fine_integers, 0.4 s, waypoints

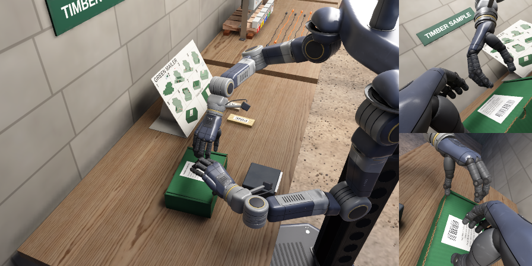R 468 -43 987, -1 8 -100, 53 85 7, 56, tips 15 12 125, 21 83 126, 4 83 126, -13 81 122, -27 83 110. L 495 62 989, 41 -61 -68, -38 56 -74, 87, tips 15 16 120, 21 -85 126, 4 -85 125, -13 -84 122, -27 -88 109. Base. Camera 564 800 1767, -5 -78 -63, -100 7 -1
46833,-4259,98720,-8547,-29835,-1212,5598,1483,1201,12456,2100,8276,12570,389,8322,12552,-1280,8056,12181,-2718,8333,11003,49519,6215,98929,-7846,25637,-11277,8661,1489,1648,12036,2142,-8491,12589,434,-8534,12550,-1258,-8361,12212,-2729,-8846,10943,0,0,0

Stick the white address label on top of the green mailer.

41561,-12277,103153,-10119,-29948,-2522,6166,1499,844,12417,2097,8537,12526,392,8598,12519,-1280,8597,12163,-2751,8774,10927,49095,15485,102496,-6461,27376,-9824,6512,1467,-656,12429,2139,-8550,12574,439,-8517,12546,-1256,-8568,12174,-2825,-8951,10942,2,-1,-4
